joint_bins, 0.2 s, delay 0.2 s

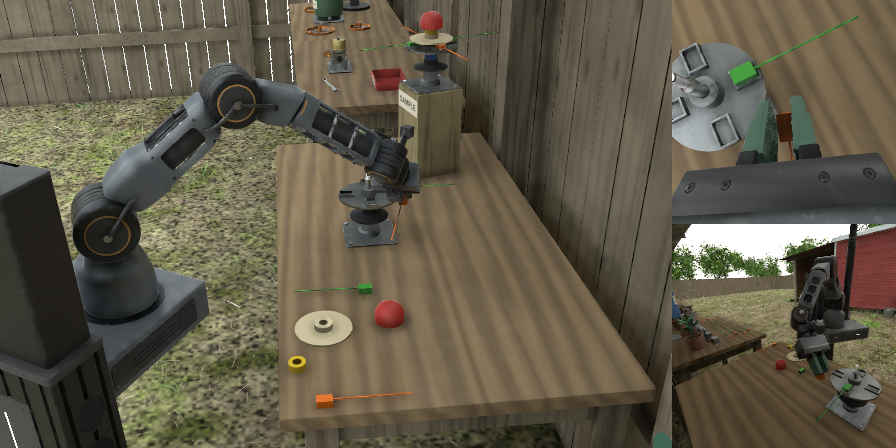R joints 43 45 82 -114 -39 -106, 589 -348 152, 73 11 -67, 21 -98 7, 17. Torso joints 514. Base. Camera -745 -894 848, 77 42 -48, 45 -89 -4

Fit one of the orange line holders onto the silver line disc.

122 125 128 108 116 137 0 128 128 128 128
